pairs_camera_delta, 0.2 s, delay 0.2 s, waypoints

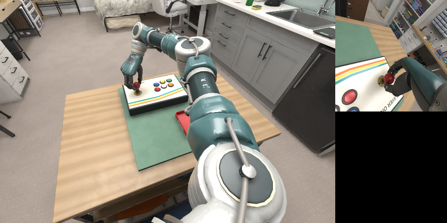R -150 -126 715, -1 67 74, -55 62 -56, 27, tips 15 24 124, 23 67 126, 6 66 125, -10 43 56, -22 42 51. Head -56 47. Camera 557, 0 -67 -74

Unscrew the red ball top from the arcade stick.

position x=+1 y=+1 z=-2 rotation rx=-0.8 ry=-3.7 rz=-4.2 grip=-14 thumb thumb_x=+2 thumb_y=+14 thumb_z=-3 index index_x=-1 index_y=-8 index_z=-2 middle middle_x=-1 middle_y=-6 middle_z=-2 ring ring_x=+0 ring_y=+0 ring_z=+0 little little_x=+1 little_y=-1 little_z=+0 | head pan=+0.2 tilt=+0.0
